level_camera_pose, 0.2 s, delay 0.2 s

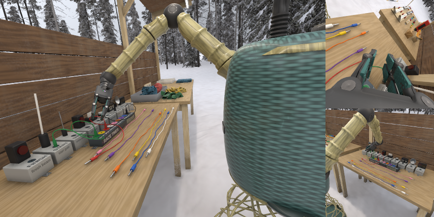R -317 190 709, -6 62 -78, -89 -39 -25, 28. Base. Camera 368, -2 26 97, 100 9 0
R421547427494562422411461475028 B500500500

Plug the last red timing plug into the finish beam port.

R420551416483559421403474502028
